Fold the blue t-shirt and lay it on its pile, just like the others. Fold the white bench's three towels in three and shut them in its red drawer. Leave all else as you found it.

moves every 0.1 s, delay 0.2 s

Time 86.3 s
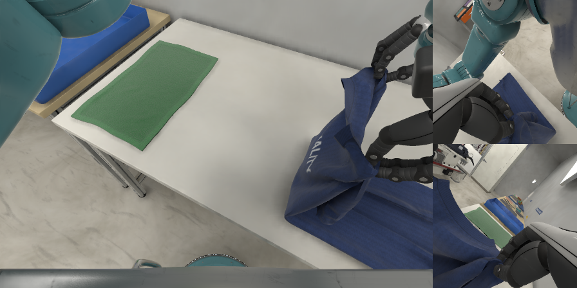C557 R576562331477597512415474546002t515540623i521556624m504557625e617572267 L551560284478597512415474546002t516461623i521443624m504443624e472509297 E500557

R492500504 L492500504 B496492500
R492500504 L492500504 B495492500
R492500504 L492500504 B495492500
R491499504 L491500505 B496491500
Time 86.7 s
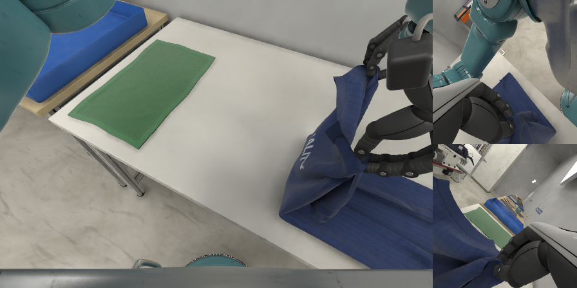C557 R572562332477597512415474546002t515540623i521556624m504557625e616572270 L547560286478597512415474546002t516461623i521443624m504443624e468509299 E500557

R490500505 L490500506 B496491500
R491500506 L491500506 B495490500
R490500506 L489499505e490498503 B494490500
R489500505 L489500504e490496502 B494489500
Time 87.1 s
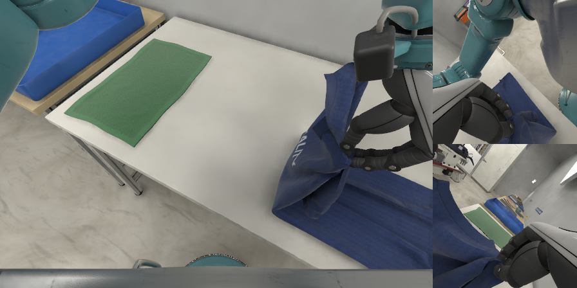C558 R568562335477597512415474546002t515540623i521556624m504557625e614572272 L543560288478597512415475546002t516461623i521443624m504443624e464509300 E500557

R489500506 L489500506 B494489500
R489500506 L489500506 B494489500
R488500506 L488500507 B494488500
R487499506 L487500506 B494488500
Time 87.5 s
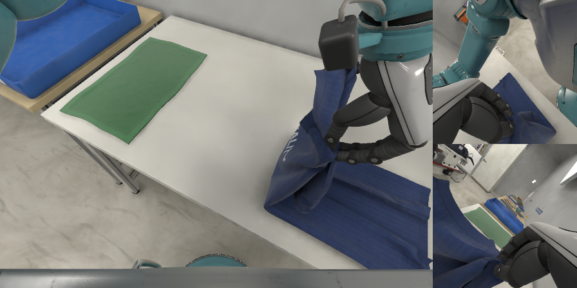C557 R564562337477597512415474546002t515540623i521556624m504557625e612572275 L539560290478597512415474546002t516461623i521443624m504443624e460508301 E500557

R488500507 L488500507 B494487500
R487500507 L487500507 B493487500
R486500507 L487500507 B493487500
R486500507 L486499507 B493487500
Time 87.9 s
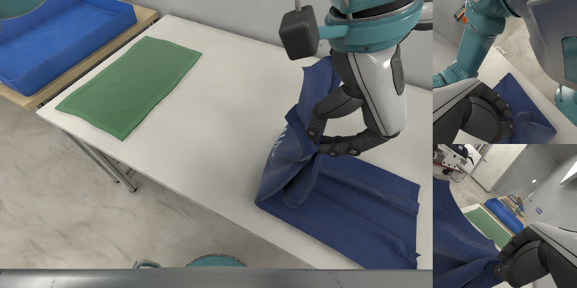C557 R559562339477597512415474546002t515540623i521556624m504557625e609572278 L534560293478597512415475546002t516461623i521443624m504443624e454509303 E500557

R486500508 L486500507 B493486500
R486500508 L486500508 B493486500
R486500507 L486500507 B492486500
R486499507 L486500507e486499501 B492486500
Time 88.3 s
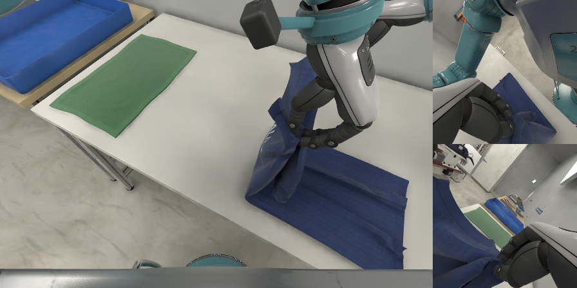C557 R553562343477597512415474546002t515540623i521556624m504557625e606572282 L528560296478597512415474546002t516461623i521443624m504443624e449509305 E500557

R485500507 L485500508e485497500 B492485500
R485500508 L485499508e487500501 B493485500
R485500509 L485500508e486501501 B492485500
R485500508 L485500508e486502501 B492485500
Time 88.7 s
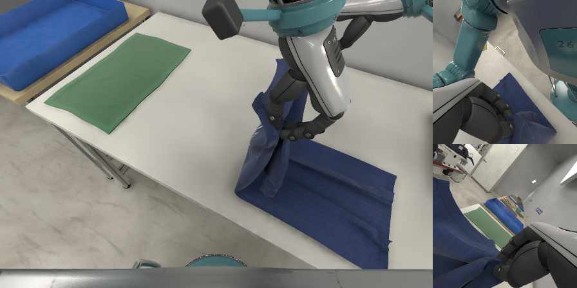C557 R547562346477597512415474546002t515540623i521556624m504557625e602571286 L522560299478597512415474546002t516461623i521443624m504443624e442509305 E500557

R485499507 L485500508 B492485500
R485500508 L485500508 B492485500
R484500509 L484500509 B492485500
R484500508 L484500508 B492484500
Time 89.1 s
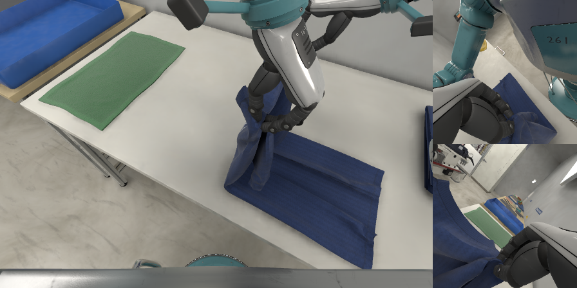C557 R540562349477597512415474546002t515540623i521556624m504557625e597571290 L515560303478597512415474546002t516461623i521443624m504443624e436511306 E500557

R484500508 L484500508 B492484500
R485500508 L485500508500499501500 B492485500
R484499508 L485499508 B492485500
R484500508 L484500508 B492484500
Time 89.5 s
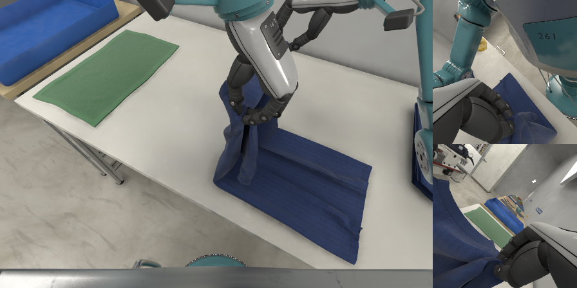C557 R532562353477597512415474546002t515540623i521556624m504557625e592570294 L508560307477597512415474545002t516461623i521443624m504443624e429512305 E500557

R485500508 L484500508e487501498 B492484500
R485500509 L485500508e487499497 B492485500
R484500509 L484499508 B492485500
R484499508 L484499508 B492485500
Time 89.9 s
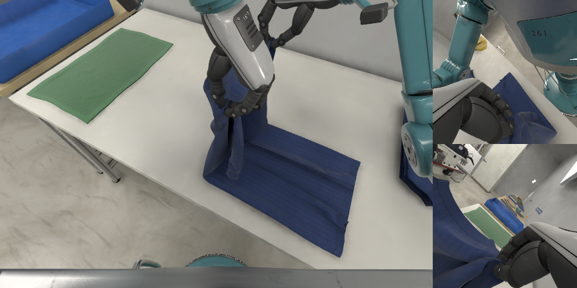C557 R526562357477597512415474546002t515540623i521556624m504557625e587568297 L501560310477597512415474545002t516461623i521443624m504443624e423513304 E500557

R485500507 L485500508 B492485500
R485500508 L485500509 B492485500
R484500508 L485500508 B492485500
R485500508 L485500508 B492485500
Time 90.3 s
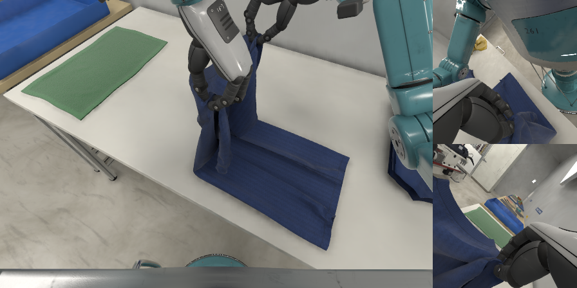C557 R520562360477597512415474546002t515540623i521556624m504557625e583567300 L495560313477597512415474545002t516461623i521443624m504443624e419514304 E500557

R486500508 L486500507 B492485500
R486499507 L486500508 B493486500
R485499507 L486500508 B493486500
R486500508 L485500508 B493486500
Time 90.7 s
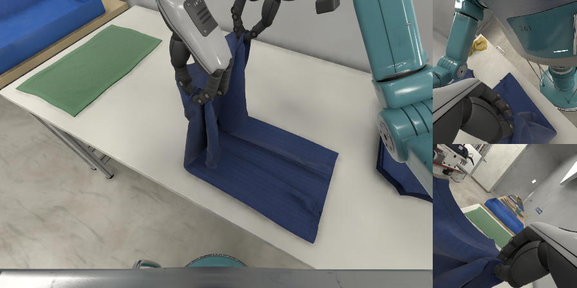C557 R513562364477597512415474545002t515540623i521556624m504557625e577565302 L488560317477597512415474545002t516461623i521443624m504443624e414516303 E500557

R487500507 L486500507e491499496 B493486500
R487500506 L487500506 B493487500
R486500507 L487500506 B493487500
R487500507 L487500507 B493488500
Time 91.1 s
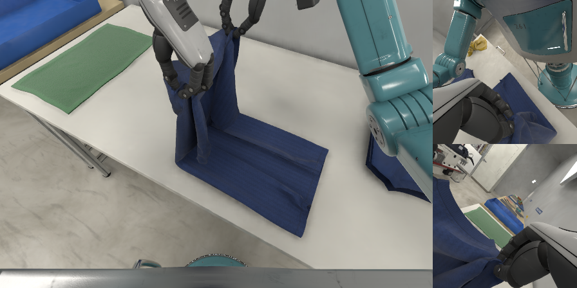C557 R508562366477597512415474546002t515540623i521556624m504557625e573563304 L483560320477597512415474545002t516461623i521443624m504443624e410517302 E500557

R488499507 L488500507 B494488500
R488500506 L488500506 B494488500
R488500506500499500500 L488500506 B494488500
R489500506 L489500506 B494489500
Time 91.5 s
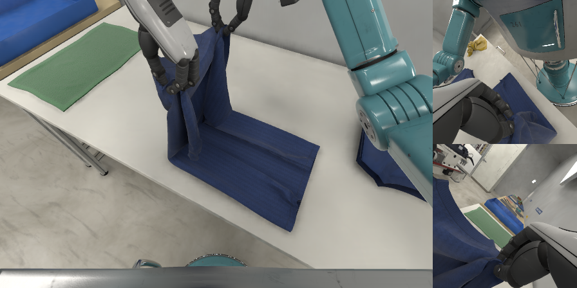C557 R502562370477597512415474546002t515540623i521556624m504557625e568561306 L477561323477597512415474545002t516461623i521443624m504443624e406518300 E500557

R489499506 L489500506 B494489500
R489500506 L489500506 B494489500
R490500505 L490500505 B495490500
R491500505 L491499505 B495491500
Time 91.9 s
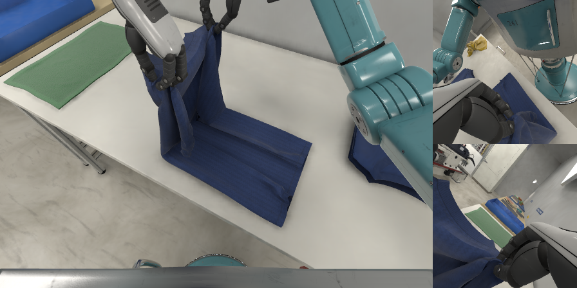C557 R498562372477597512414474545002t515540623i521556624m504557625e564558307 L473561325477597512415474545002t516461623i521443624m504443624e404518300 E500557

R490500505 L490500505 B495491500
R490500504 L491500504 B495491500
R492500504 L492500504 B496492500
R492500504 L493500505e497499498 B496492500
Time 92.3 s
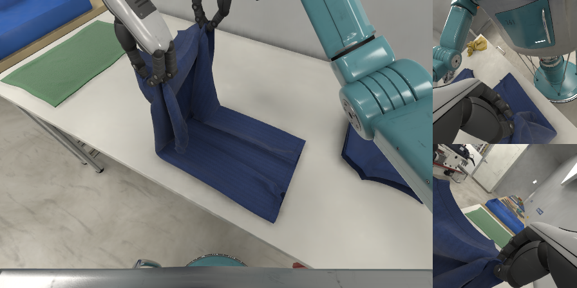C557 R493562374477597512414474545002t515540623i521556624m504557625e560556308 L468561327477597512415474545002t516461623i521443624m504443624e402519298 E500557

R492500504 L492500505e496498497 B496492500
R493500503 L493499503e496498497 B497493500
R494499503 L494499502 B497494500
R494499504 L494500503 B497495500
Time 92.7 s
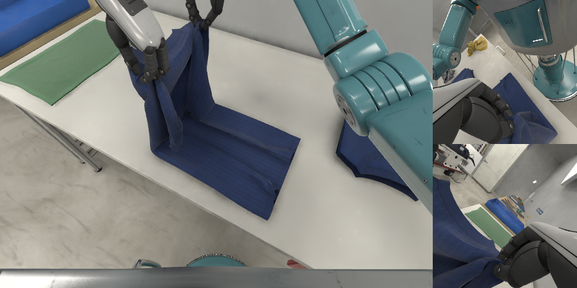C557 R490562376477597512414474545002t515540623i521556624m504557625e556554308 L465560329477597512415474545002t516461623i521443624m504443624e400519297 E500557

R495500503 L494500503 B497495500
R496500502 L495500502 B497495500
R496500502 L496500502 B498495500
R496500502 L497500502 B498496500
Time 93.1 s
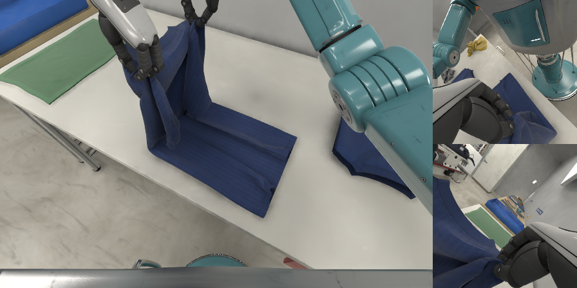C557 R488562377477597512414474545002t515540623i521556624m504557625e555552308 L463560330477597512415474545002t516461623i521443624m504443624e400519297 E500557

R497500502 L497500502 B498497500
R497500502 L497500502 B499498500
L498500501 B499498500
R498500501
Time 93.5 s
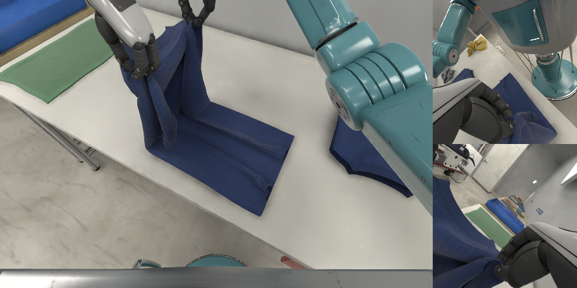C557 R486562378477597512414474545002t515540623i521556624m504557625e553551308 L461560331477597512415474545002t516461623i521443624m504443624e399519296 E500557

L499500500
hold
hold
hold
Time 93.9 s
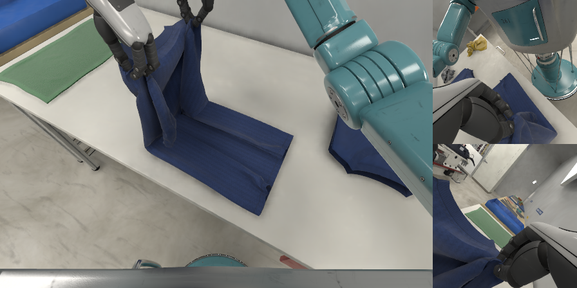C557 R485562378477597512414474545002t515540623i521556624m504557625e552551308 L461560331477597512415474545002t516461623i521443624m504443624e399519296 E500557

hold
hold
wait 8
R502501499 L502502499
R505503497 L504503497
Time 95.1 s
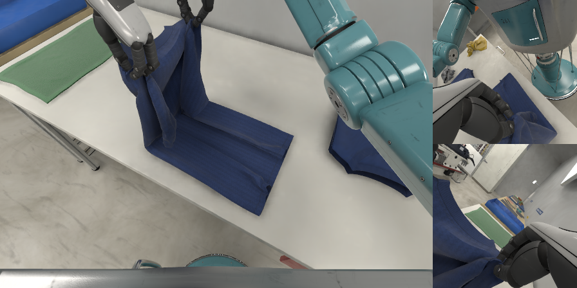C557 R486562378477597512414474545002t515540623i521556624m504557625e552551308 L461560331477597512415474545002t516461623i521443624m504443624e399519296 E500557

R507504496500500501500 L506504497500500501500
R507503497 L506504497501500501500
R507504497501500501500 L507504496
R507504496 L507504496
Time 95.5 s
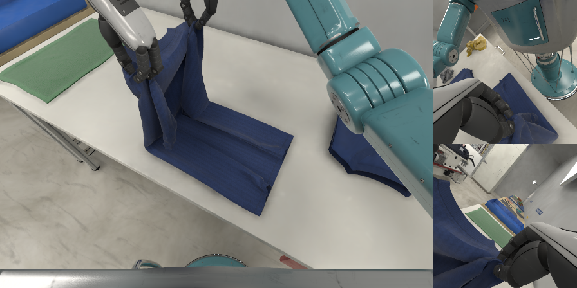C557 R488563377476596512415473545002t515540623i521556624m504557625e554553308 L463561330476596512415473545002t516461623i521443624m504443624e399520297 E500557

R508505495 L507505495500500501500
R509505495500500501500 L508506495
R509506495 L509506495501501501500
R511507495500501501500 L510507495
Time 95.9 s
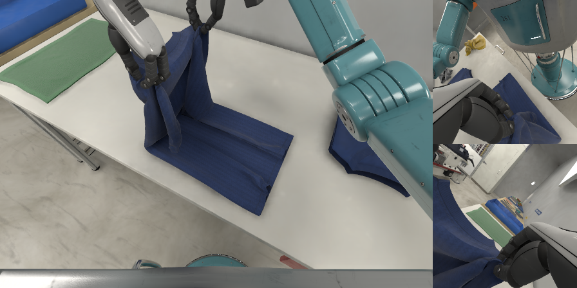C557 R491565375475596513415472545002t515540623i521556624m504557625e558557307 L466563328475596513415472545002t516461623i521443624m504443624e400520297 E500557

R511508494501501502500 L511508494501500501500
R513509494 L512509493501500502500
R513509493501500502500 L513510492
R514510492e519513492 L513510492500500501500
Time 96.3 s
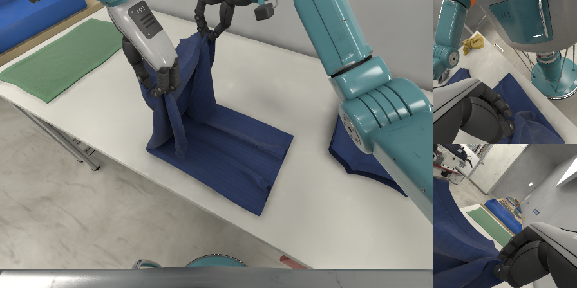C557 R496569372473595515416470545002t515540623i521556624m504557625e564564305 L471567326473595515416469545002t516461623i521443624m504443624e403521299 E500557

R515511492501500502500e520513492 L514511492501500501500
R516512492 L515512492501501502500
R517514491501500502500 L516513491501501502500e511499505
R517514490501500502500 L517514490501500502500e512498505
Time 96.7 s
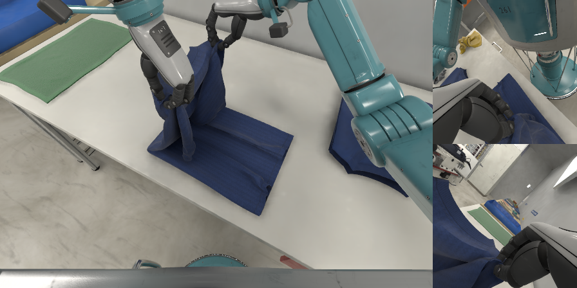C557 R501572370471594516417467545002t515540623i521556624m504557625e570568302 L476571323471595516417467545002t516461623i521443624m504443624e406521301 E500557

R517515490501500502500 L517515490502500502500
R518516490501500502500 L518516490501500502500
R518517490501500503500 L518517490501500502500
R519518490501500503500 L518518489501500502500
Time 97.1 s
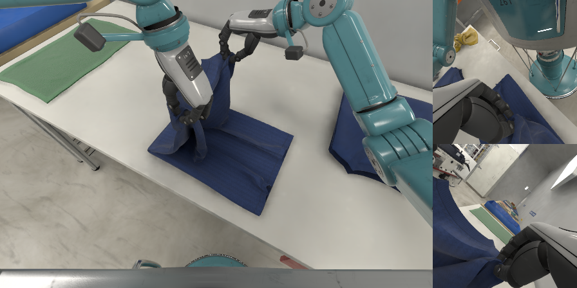C557 R509579365468593518418463544002t515540623i521556624m504557625e579577295 L484578318468593518418463545002t516461623i521443624m504443624e413521304 E500557

R519519490501500502500 L518519489501500502500
R519519490501500502500 L519519490502500502500
R518520490501500502500 L518519489502500502500
R518520490501500502500 L518520489501500502500
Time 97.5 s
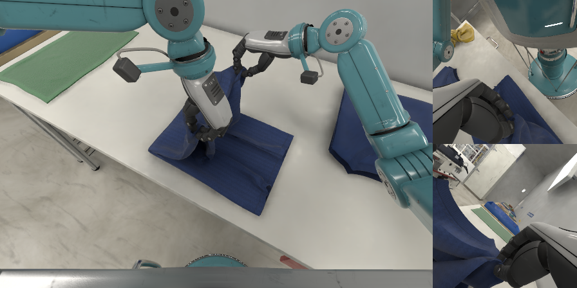C557 R516586361465592519419460544002t515540623i521556624m504557625e584582289 L490585314465592519419460544002t516461623i521443624m504443624e419523306 E500557

R517519491501500503500 L518520489501500502500e523502504
R517519491501500503500 L518519490501500502500e525504504
R517519491501500502500 L517518491502500502500e522505503
R516519491501500502500 L516519491501500502500
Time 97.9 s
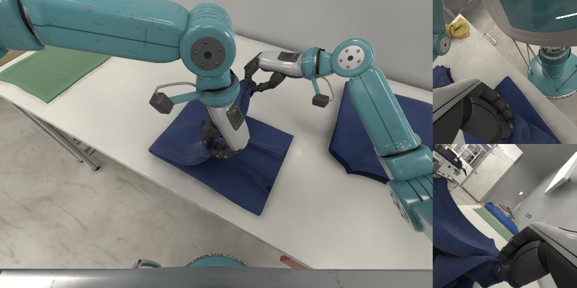C557 R525596357461590521421456543002t515540623i521556624m504557625e591589278 L499595310461590521421456543002t516461623i521443624m504443624e430526309 E500557

R516517492 L515518491501500502500
R515518492501500501500 L515518491501500502500
R514517493501500502500 L514516492
R513516493 L513516492501500501500
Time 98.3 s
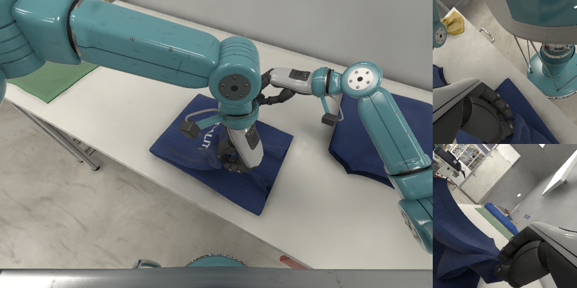C557 R531603354459589522422454542002t515540623i521556624m504557625e594592273 L505602306459588522422453542002t516461623i521443624m504443624e437529310 E500557

R512515493501500501500 L512515493501500501500
R511513494501500501500 L511515493501500501500
R510513494 L510514494501500501500e514513499
R509512495500500501500 L510512495501500501500e511518499
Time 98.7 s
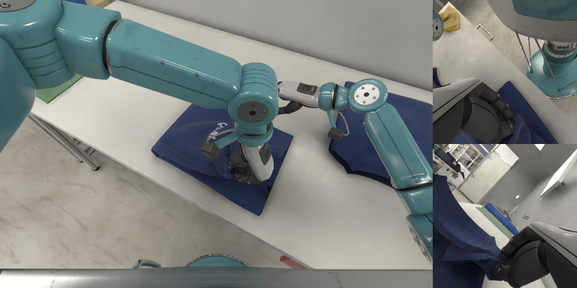C557 R536609351457587524424451542002t515540623i521556624m504557625e597594266 L510608303457587523423451542002t516461623i521443624m504443624e445533310 E500557

R509511496501500501500 L509511495e510518499
R508510496501500501500 L508511495501500501500e509516498
R507509496500500501500 L507510496e509514498
R506508496500500501500 L507508496e508513498
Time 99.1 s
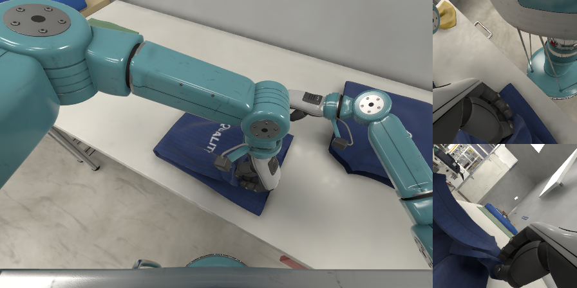C557 R540614349456586525424449541002t515540623i521556624m504557625e598595262 L514613301456586524424449541002t516461623i521443624m504443624e450539309 E500557

R506508497 L506508497500500501500e507513498
R506507497500500501500 L506507497e507512497
R505506497 L505507497e505512497
R504506498501500501500 L504506497501500501500e504512497
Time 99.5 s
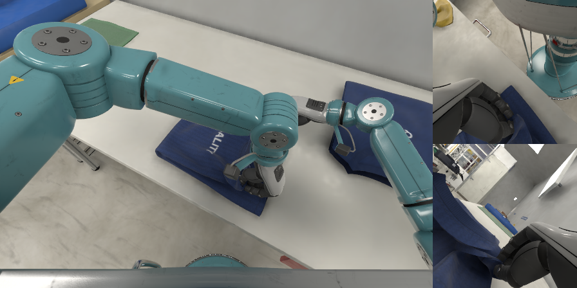C557 R542617347455586525425448541002t515540623i521556624m504557625e598596259 L517617299454586525425448541002t516461623i521443624m504443624e453544308 E500557

R503506498 L504506498e504512497
R504505498 L504505498e504510498
R503503499 L503503498e502506499
hold
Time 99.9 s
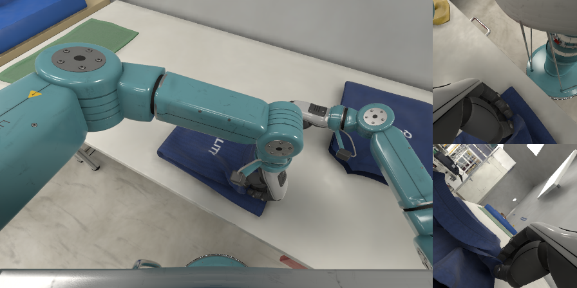C557 R544620346454585526426447541002t515540623i521556624m504557625e598597257 L519620298453585525425447540002t516461623i521443624m504443624e456551307 E500557

R500500500 L500500500
hold
hold
hold
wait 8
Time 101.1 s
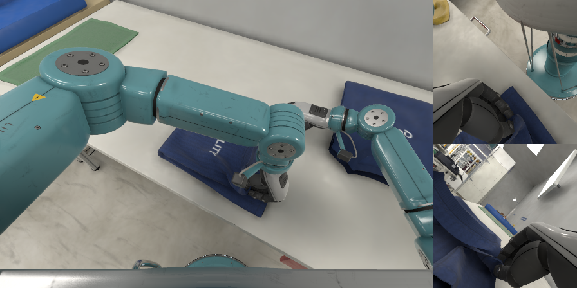C557 R544620346454585526426447541002t515540623i521556624m504557625e599597257 L519620298454585525425447540002t516461623i521443624m504443624e456551307 E500557

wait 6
R501501500501500502500 L500501499501500502500
R502502499502500504500 L501502497503500505500e509505496
R503503498503500506500 L502503495505500508500e516510493
R504503498504500507500 L503504493505500510500e520512491
R504504499504500508500 L503504493506500511500e522512489
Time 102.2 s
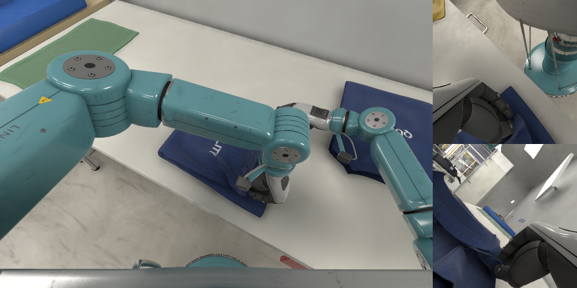C557 R545621346450582527428443539002t515540623i521556624m504557625e598598256 L519621297449582528428442539002t516461623i521444624m504443624e458552306 E500557

R504503499505500508500 L502504494506500511500e522513488
R504503499504500507500 L502503495505500509500e518511490
R502503499502500505500 L501503496504500506500e512508493
L500501498502500503500e506504496
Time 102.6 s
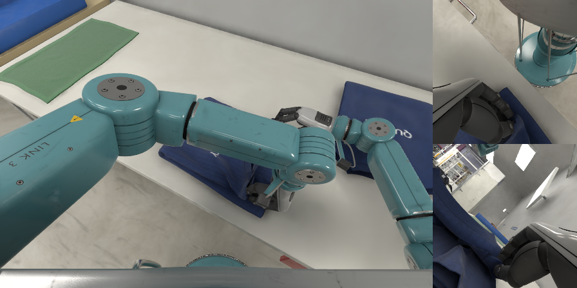C557 R546622345441574532435433535002t515540623i521556624m504557625e595600254 L519622295438570534438429533002t515460623i521444624m504443624e466557302 E500557

R500500500 L500500499
hold
hold
hold
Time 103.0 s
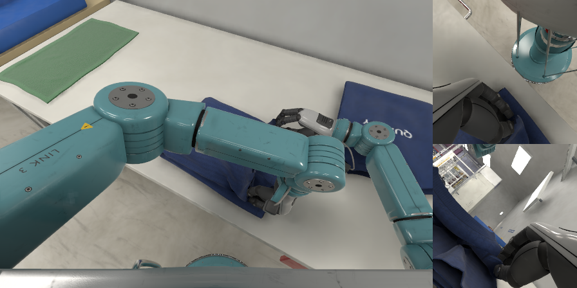C557 R546622345439572533437431535002t515540623i521556624m504557625e593601254 L520622294435567536441426532002t515460623i521444624m504443624e470559300 E500557

hold
R501500500500500499500 L501500500499500499500
R501500499499500498500t501505499i500495499 L502500500499500498500e497507499
R501500499499500497500t501504499i500496499 L502500500499500498500e495510498
R502501499498500497500t500503499m500499500 L501501499498501497500t501495499e495510499
R502500499498500497500t500501499i500498499m501500500 L502500499498500497500t500498499i500501500m500501500
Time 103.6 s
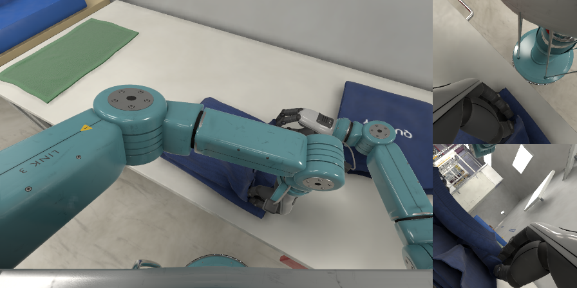C557 R547622345440573532435432535002t515540623i521556625m504557624e594601254 L520622294436568535440427532002t515460623i521444624m504443624e469560300 E500557

R502500499498500497500t500497500i500502500m500502500 L502500499498500496500t500504501i500497501m500497501e494509499
R503500498498500496500t500493501i500505501m500504501 L503500500498500496500t500507501i500495501m500495501
R503500498498500495500i500505501 L503501499498500495500t500507501e494510498
R503500497497500495500t500494501i500505501m500504501 L504500500497500495500t500506501i500496501m500497500
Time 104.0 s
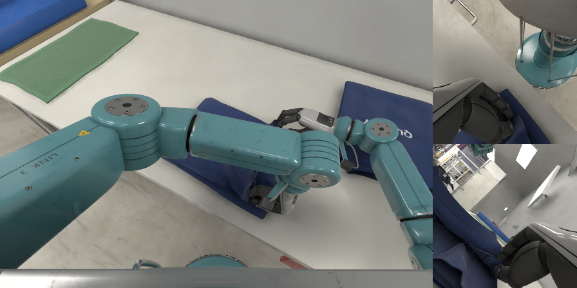C557 R548622345444577530432436537005t515537623i521557625m504558625e596600253 L521623294440573533436431535005t515462623i521442625m504442625e467564299 E500557

R503501497497500495500i500503500m500503500 L504501499497500494500m500498500
R504501497497500494500i500502500 L505500499496500493500t500502500i500498500m500498500
R503501497496500494500m500502500 L505500499496500493500t500502500i500498500m500498500
R504501496496500493500t500498500i500502500 L505501499496500492500t500502500m500498500
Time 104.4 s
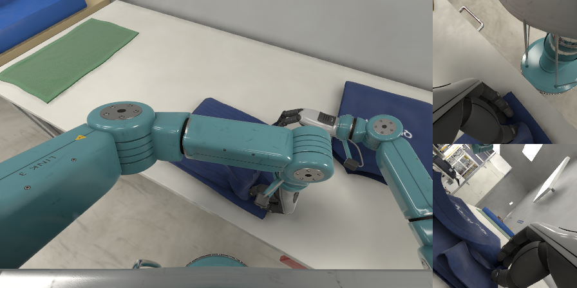C557 R549623343450582527428443539017t515531624i521563626m504563625e599598253 L523623293446579530431438537017t515469624i521437626m504438625e464567299 E500557

R505501496496500492500t500498500i500502500m500502500 L506501499495500492500t500502500i500498500m500498500
R506501495496500492500t500498500i500502500m500502500 L507501499495500491500t500502500m500498500
R506500494495500492500t500498500i500502500m500502500 L508501499495500491500t500502500i500498500m500498500
R507500493495500492500t500498500i500502500m500502500 L509501498495500490500t500502500i500498500m500498500
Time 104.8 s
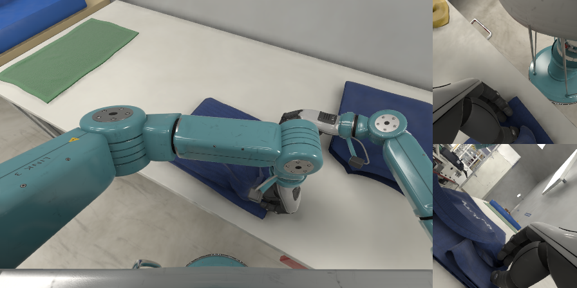C557 R552624341461589522421455543021t515529624i521565626m504565625e604595254 L526624293457587523423451542021t515471624i521435625m504435625e459570299 E500557

R507500493495500491500t500498500i500502500 L509501498495500490500t500503500i500498500m500498500
R509500492495500491500t500498500i500502500m500502500 L511500497495500490500i500498500
R511500491495500490500t500498500i500502500 L513501496495500491500t500502500i500498500m500498500
R512499490495500490500t500498500m500502500 L515501496495500491500e498503499
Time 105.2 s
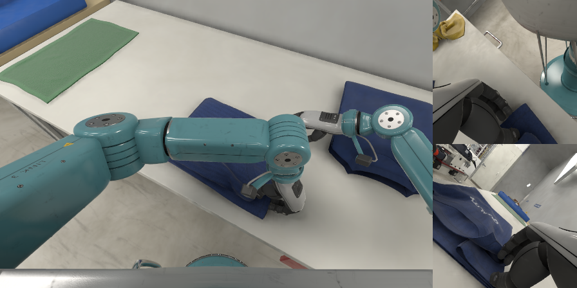C557 R555624338471594516417467545025t515527624i521567626m504567626e607592254 L530624292468593518418464545026t515473624i521433626m504433625e457572299 E500557

R512499490495500491500t500498500i500502500m500502500 L515501495495500490500t500502500i500498500m500498500e498499501
R510500492495500491500 L512500496495500491500e496501500
R508499494495500492500t500498500i500502500m500502500 L510499496495500491500t501502500i500498500m500498500e496505498
R507497495496500494500 L508497497496498493500
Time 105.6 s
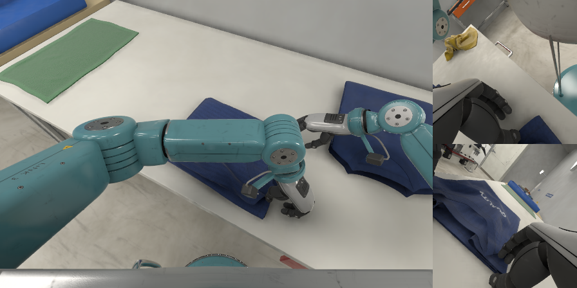C557 R561624334487599508413484548030t515525624i521569626m504569626e612587254 L538625289483598510414480547030t515476624i521431626m504430625e455574298 E500557

R505494497497499496500t500498500i500502500m500502500 L507493498497495494500t500502500
R504490497498499497500i500501500 L505489498498494495500i500499500m500499500e495496504
R503486498499500497500t500498500i500501500 L504486498499494496500t500502500i500499500m500499500e495489508
R502483499499500497500 L503483498499495497500e496489507
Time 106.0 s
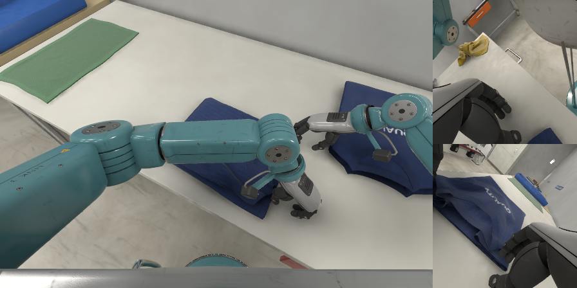C557 R564622332494600503412493547033t515523624i521571626m504571626e614584255 L541622288492600504410491543033t515477624i521429626m504429625e453575298 E500557

R502483499498500498500i500501500m500501500 L503483498498496497500i500499500m500499500e497493504
R502484499499500498500 L502484499498497497500e497490506
R501486499499500498500t501499500i500501500 L501485499499497498500t500501500i500499500m500499500e496486508
R501487500 L501486499499497498500e497488506
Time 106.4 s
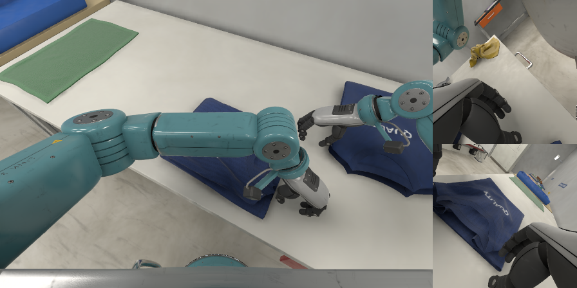C557 R565615331497600502412497548035t514522624i521572626m504572626e615582257 L542616287496600502407495537035t515478624i521428626m504428625e452572300 E500557

R500487500499500499500 L501487499499497498500e497493504
R500489500 L501488499499498498500e497494504
R500491500499500499500 L500490500500498498500e498492504
R501494500 L500494500e498494503
